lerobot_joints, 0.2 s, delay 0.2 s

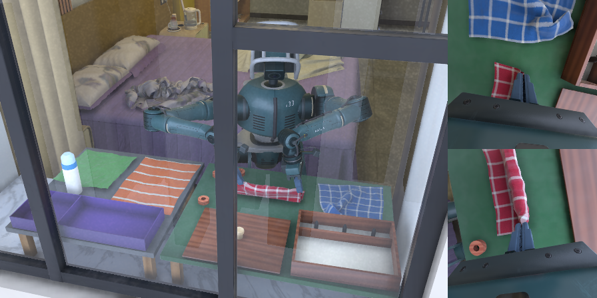R joints 103 58 -93 117 -73 70 -19, 420 -153 66, 10 41 -91, 97 -23 0, 2. L joints 114 13 -109 87 106 -91 -36, 474 61 65, 6 24 -97, 97 -25 0, 2. Torso joints 198. Base. Camera 1857 -214 1053, -86 0 -51, 1 100 -1
{"right_j1.pos": 102.9, "right_j2.pos": 58.5, "right_j3.pos": -93.4, "right_j4.pos": 116.7, "right_j5.pos": -72.7, "right_j6.pos": 69.9, "right_j7.pos": -19.4, "right_grip.pos": 2, "left_j1.pos": 114.5, "left_j2.pos": 12.8, "left_j3.pos": -108.8, "left_j4.pos": 86.8, "left_j5.pos": 106.5, "left_j6.pos": -90.8, "left_j7.pos": -35.9, "left_grip.pos": 2, "t1.pos": 198.0, "forward.pos": 0.0, "left.pos": 0.0, "turn_left.pos": 0.0}

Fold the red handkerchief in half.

{"right_j1.pos": 97.5, "right_j2.pos": 55.2, "right_j3.pos": -94.9, "right_j4.pos": 106.9, "right_j5.pos": -75.1, "right_j6.pos": 67.0, "right_j7.pos": -26.9, "right_grip.pos": 5, "left_j1.pos": 108.0, "left_j2.pos": 7.3, "left_j3.pos": -110.7, "left_j4.pos": 73.7, "left_j5.pos": 102.8, "left_j6.pos": -88.4, "left_j7.pos": -42.4, "left_grip.pos": 4, "t1.pos": 199.0, "forward.pos": 0.1, "left.pos": -0.1, "turn_left.pos": 0.0}
